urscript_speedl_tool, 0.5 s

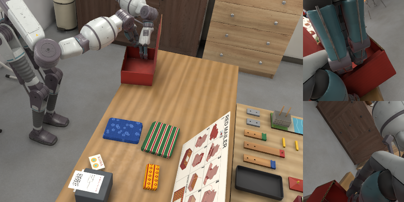R -28 942 1565, 34 94 -1, 5 0 100, 0, tips 21 52 152, 30 64 154, 6 62 153. L 30 1020 1575, 6 100 -1, 7 0 100, 3, tips 21 -52 151, 29 -75 153, 6 -75 152. Base. Camera 1050, 5 66 75, 100 -8 0

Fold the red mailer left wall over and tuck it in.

speedl(in_tool([0.004, 0.000, 0.013, 0.00, 0.00, 0.00]), a=5) # right
rq_move(254) # right
set_thumb([-0.002, -0.009, 0.002]) # right
set_index([0.000, 0.006, 0.001]) # right
set_middle([0.001, 0.005, 0.002]) # right
speedl(in_tool([0.000, 0.000, 0.000, 0.00, 0.00, 0.00]), a=5) # left
rq_move(255) # left
set_thumb([-0.002, 0.002, 0.001]) # left
set_index([0.000, 0.000, 0.000]) # left
set_middle([-0.001, 0.002, -0.002]) # left
set_base([0.000, 0.000, 0.000])
